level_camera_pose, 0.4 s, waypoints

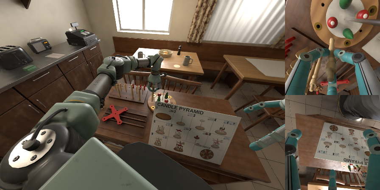R 375 276 124, 0 100 0, -84 0 54, 142, tips 0 -82 147, 71 41 147, -71 41 147. L 86 503 576, 0 100 -1, 79 0 -61, 12, tips 0 12 146, 14 -8 146, -13 -8 147. Base. Head 33 44. Camera 667, 0 70 72, 100 0 0
R594569281500600500416500554142t500500500i500500500m500500500 L522626394500600499579500439012t500500500i500500500m500500500 B500500500 E500500

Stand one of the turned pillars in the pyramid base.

L521626394500600499579500439000t500490495i486507493m514507493
